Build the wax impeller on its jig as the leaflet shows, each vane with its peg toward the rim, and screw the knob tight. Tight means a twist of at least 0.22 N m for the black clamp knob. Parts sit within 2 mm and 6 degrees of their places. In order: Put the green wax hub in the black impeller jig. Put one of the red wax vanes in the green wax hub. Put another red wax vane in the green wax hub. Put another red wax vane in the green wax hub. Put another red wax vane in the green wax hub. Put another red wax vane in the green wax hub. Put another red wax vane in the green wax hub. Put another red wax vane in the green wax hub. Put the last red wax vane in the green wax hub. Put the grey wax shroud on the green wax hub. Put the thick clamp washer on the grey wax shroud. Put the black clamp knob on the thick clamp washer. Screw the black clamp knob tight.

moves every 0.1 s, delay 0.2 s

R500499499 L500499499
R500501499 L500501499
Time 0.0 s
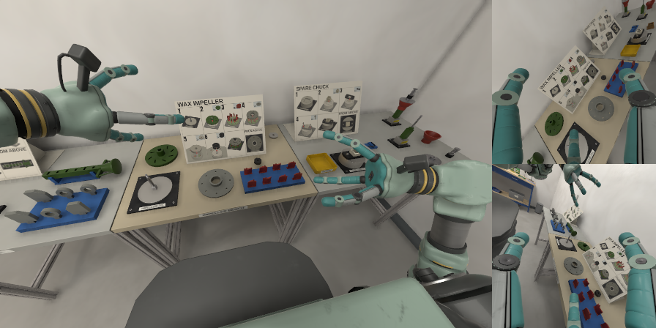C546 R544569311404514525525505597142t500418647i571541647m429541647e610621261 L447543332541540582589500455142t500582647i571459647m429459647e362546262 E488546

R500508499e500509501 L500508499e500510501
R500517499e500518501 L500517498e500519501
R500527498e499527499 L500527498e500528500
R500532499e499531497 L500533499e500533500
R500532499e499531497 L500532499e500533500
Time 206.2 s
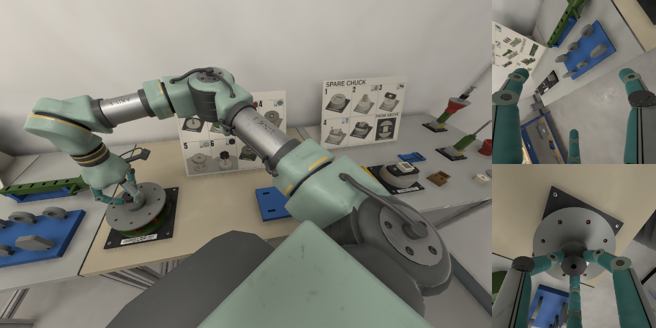C546 R417601317500600500506500400035t500475646i522512646m479514646e484537338 L364562263447576538585552514142t500582647i571459647m429459647e367534179 E460546

R507472504502500503500t500492501i508505500m491504500
R514462511505500506500i508505500
R526457525510500511500t500494500i506504500m494502500
R538456538515500516500t500497500
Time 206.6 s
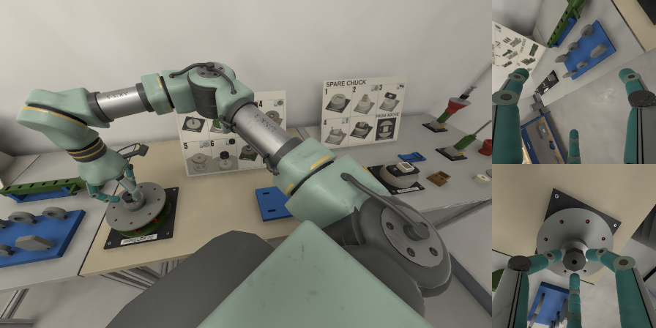C546 R417596318499600501506501400047t500468646i527515647m473517647e484535338 L364562263448576538585551514142t500582647i571459647m429459647e367534179 E460546

R547456547519500520500
R552457551521500522500
R553457552521500523500
R552458551521500522500
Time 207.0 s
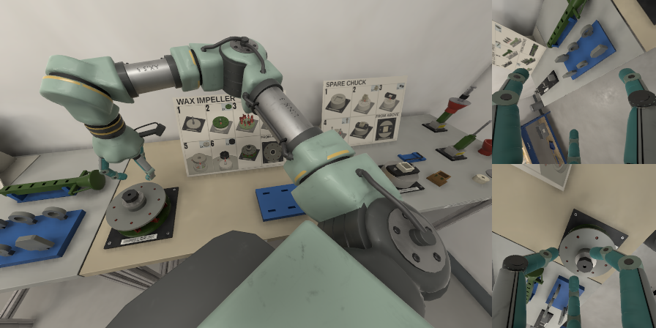C546 R427583329483597516504517402056t500464646i531518647m469518647e499526345 L364562263448576538585552514142t500582647i571459647m429459647e367534179 E460546

R547462547519500520500
R542467541517500518500
R532474532513500514500
R524481523510500510500
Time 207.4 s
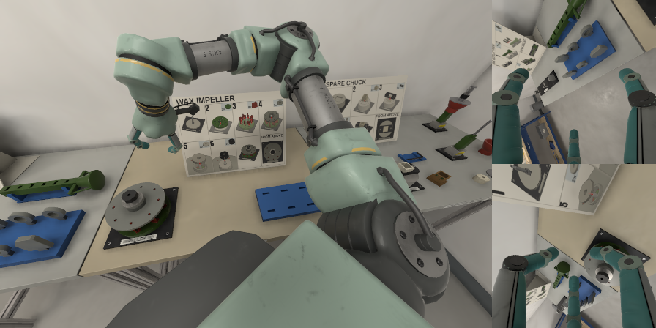C546 R441571345463585536498538408056t500464647i531518647m469518647e525521351 L364562263447576538585552514142t500582647i571459647m429459647e367534179 E460546

R514488513506500506500
hold
hold
hold
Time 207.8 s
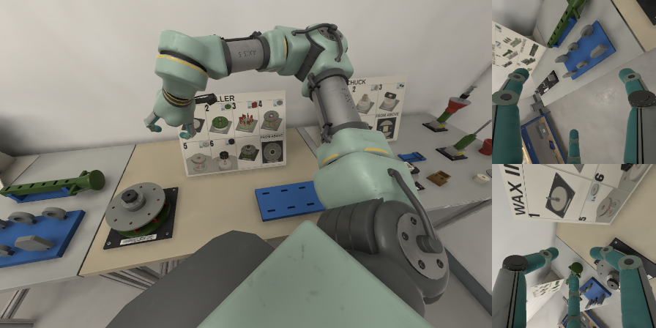C546 R448565352454577544493547412056t500464647i532518647m469518647e539522353 L364562263447576538585552514142t500582647i571459647m429459647e367534179 E460546

hold
hold
hold
hold
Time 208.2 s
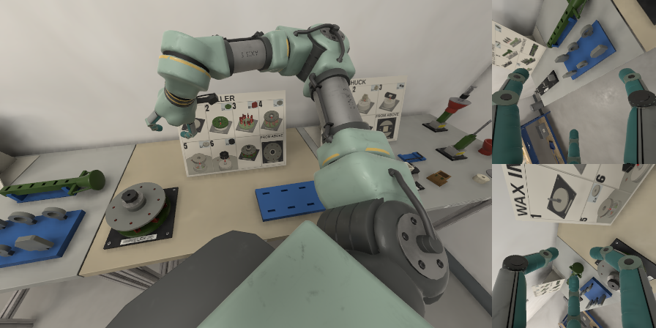C546 R448565353453576545493548412056t500464647i531518647m469518647e540522353 L364562263447576538585552514142t500582647i571459647m429459647e367534179 E460546

hold
hold
hold
hold
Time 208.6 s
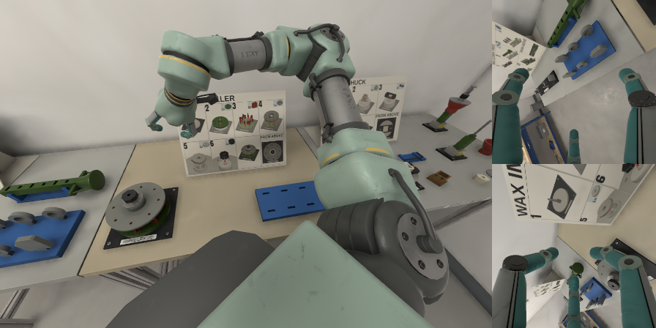C546 R448565353453576545493548412056t500464647i531518647m469518647e540522353 L364562263447576538585552514142t500582647i571459647m429459647e367534179 E460546

done
